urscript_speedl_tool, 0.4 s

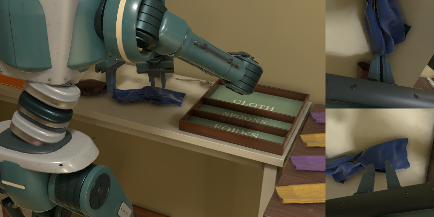R -8 648 1406, 9 90 42, 100 -7 -7, 22. L -161 691 1453, -1 100 -1, -43 -1 -90, 2. Base. Camera 719, 0 46 89, 100 -1 0

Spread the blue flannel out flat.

speedl(in_tool([-0.009, 0.003, 0.004, 0.07, -0.05, -0.34]), a=5) # right
rq_move(204) # right
speedl(in_tool([0.000, 0.000, 0.000, 0.00, 0.00, 0.00]), a=5) # left
rq_move(255) # left
set_base([0.000, 0.000, 0.000])
